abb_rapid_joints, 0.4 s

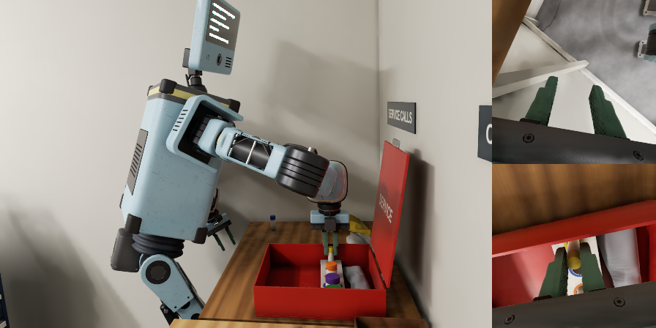R joints 77 71 -83 120 68 -74 -7, 367 -339 831, 1 1 -100, 86 -52 0, 15. L joints -17 32 -27 132 2 -60 -59, 202 182 707, 36 -21 -91, -91 13 -39, 39. Torso joints 462. Base. Camera -239 -1288 1285, 34 93 -16, 93 -36 -6
T_ROB_R: MoveAbsJ [76.9,70.6,-83.2,120.4,68.2,-74.3,-6.8], vmax, fine, tool0;
T_ROB_R: g_MoveTo 15.4;
T_ROB_L: MoveAbsJ [-17.5,32.0,-26.7,131.8,1.7,-60.4,-58.9], vmax, fine, tool0;
T_ROB_L: g_MoveTo 39.3;
Set_torso [462.2];
Set_base [0.0,0.0,0.0];

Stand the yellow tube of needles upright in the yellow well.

T_ROB_R: MoveAbsJ [75.7,69.8,-83.7,119.2,67.0,-73.1,-6.8], vmax, fine, tool0;
T_ROB_R: g_MoveTo 12.5;
Set_base [-0.2,-0.1,0.0];
